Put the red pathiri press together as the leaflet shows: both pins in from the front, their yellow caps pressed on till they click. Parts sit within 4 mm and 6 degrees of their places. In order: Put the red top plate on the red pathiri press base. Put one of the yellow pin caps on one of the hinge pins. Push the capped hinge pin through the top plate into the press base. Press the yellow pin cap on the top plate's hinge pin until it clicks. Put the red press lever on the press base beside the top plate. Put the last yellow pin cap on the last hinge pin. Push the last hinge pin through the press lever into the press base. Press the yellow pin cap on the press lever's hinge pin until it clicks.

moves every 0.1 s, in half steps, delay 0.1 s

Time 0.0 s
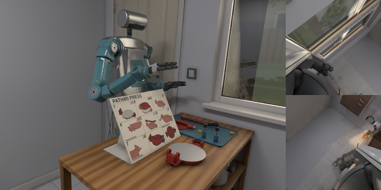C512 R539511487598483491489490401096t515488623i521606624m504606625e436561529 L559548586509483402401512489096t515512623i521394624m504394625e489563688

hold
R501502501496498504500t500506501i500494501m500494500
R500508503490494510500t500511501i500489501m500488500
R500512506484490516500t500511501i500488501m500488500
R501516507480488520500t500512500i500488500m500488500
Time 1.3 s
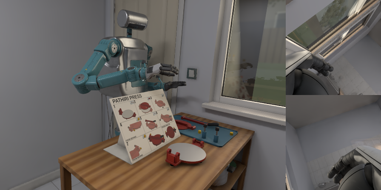C512 R540521492597521512521454414034t515522625i521571626m504571625e419542508 L559548586509483402401512489096t515512623i521394624m504394625e489563688

R504516510473486521500i500496499m500498499
R506516511473486521500t501509498i500493498m500497499
R504518513473488521500t500502500i500499500m500499500
R503518511473488521500i500502500
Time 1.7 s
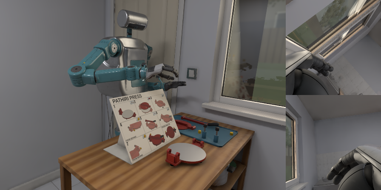C512 R541525494591539515537442427024t516527624i521565624m504568625e417531501 L559548586509483402401511489096t515512623i521394624m504394625e489563688

R503518511473486521500i500504501m500501501
R504518510473486521500m500501500
R504518510472488520500
R504518513472488520500
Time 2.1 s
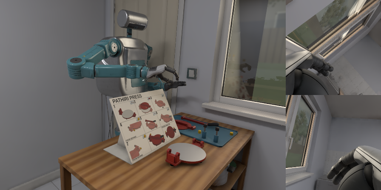C512 R542530497582555513552436444028t515526625i521568625m504568625e417521495 L559548586509483402401511489096t515512623i521394624m504394625e489563688

R504520513472486520500
R504520513472486520500
R504520513472488520500
R503520514470486521500
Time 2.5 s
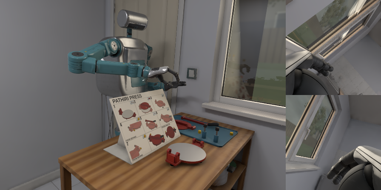C512 R542535499572568507566434464028t515526625i521568625m504569625e420513491 L559548586509483402401511489096t515512623i521394624m504394625e489563688

R503520514473486521500
R504520513473486521500
R504520513474488517500
R504516513480490514500
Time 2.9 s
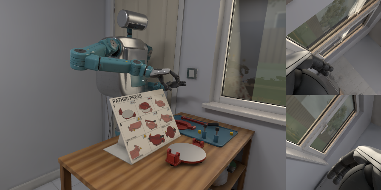C512 R543539502561579499578439484028t515526625i521569625m504569625e424509489 L559548586509483402401511489096t515512623i521394624m504394625e489563688

R503510508487494510500
R501504504
hold
hold
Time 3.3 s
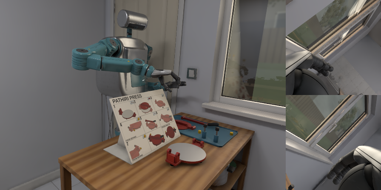C512 R543542503557582494582443492028t515526625i521569625m504569625e426509488 L559548586509483402401511489096t515512623i521394624m504394625e489563688

hold
B499499502
B497496509
R499500499 B494493518
B491489527
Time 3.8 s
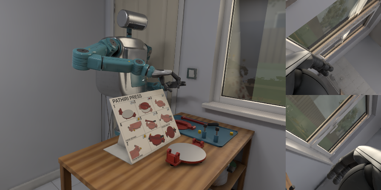C512 R544542504557582495582443493028t515526625i521569625m504569625e427509487 L559548588511483402402511487096t515512623i521394624m504394625e488563688

B488485535
B486482543
B483479550
B481476557
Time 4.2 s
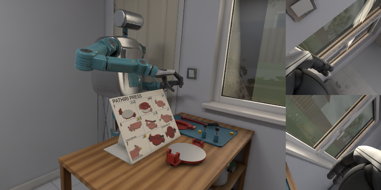C512 R548542510557582502582443502028t515526625i521569625m504569625e433509481 L553548595522483404404511476096t515512623i521394624m504394625e473563687

B480473563
B478471569
B477469573
B476468576
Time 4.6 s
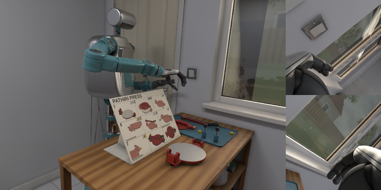C512 R554542522556582513580443519028t515526625i521569625m504569625e446509471 L542548606541483410410511457096t515512623i521394624m504394625e446563681

B475467579
B474466581
B474465581
B475465581
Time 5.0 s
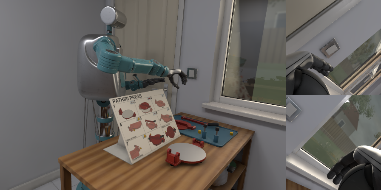C512 R558542538551582526573443537028t515526625i521569625m504569625e465509462 L526548617561483423423511437096t515512623i521394624m504394625e415563666

B476466579
B476467577
B476469574
B478471569
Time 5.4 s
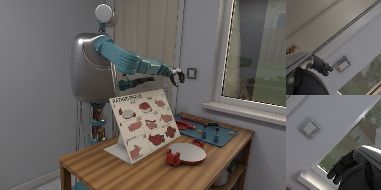C512 R558542554543582538562443554028t515526625i521569625m504569625e486509458 L508548623578483440441512420096t515512623i521394624m504394625e389563644

B480473564
B481476558
B483479552
B485482544
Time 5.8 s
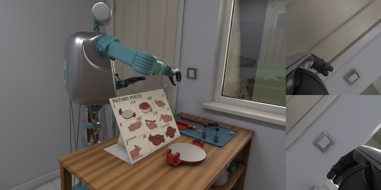C512 R555542566535582545551443564028t515526625i521569625m504569625e504509459 L493548624588483456457512410096t515512623i521394624m504394625e371563621

B488485536
B491488528
B493492520
B496496511
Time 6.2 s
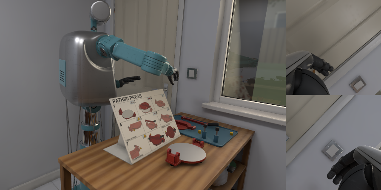C512 R553542572530582549544443569028t515526625i521569625m504569625e514509461 L485548624592483465467512406096t515512623i521394624m504394625e363563607

hold
hold
hold
hold
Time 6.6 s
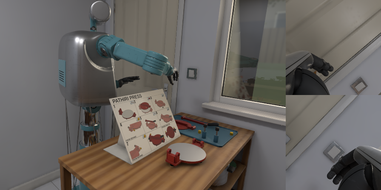C512 R552542573530582549543443570028t515526625i521569625m504569625e515509461 L484548624593483466468511406096t515512623i521394624m504394625e362563604

hold
hold
hold
R515512505497500503500
R530526511494502506500
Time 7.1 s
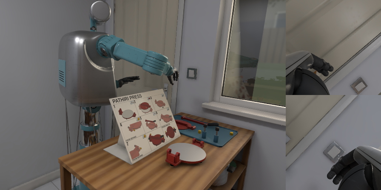C512 R552542573530582549543443570028t515526625i521569625m504569625e515509461 L484548624593483466468511406096t515512623i521394624m504394625e362563604

R543536515491502507500
R552544516490502509500
R556556516488504510500
R559568515485506514500
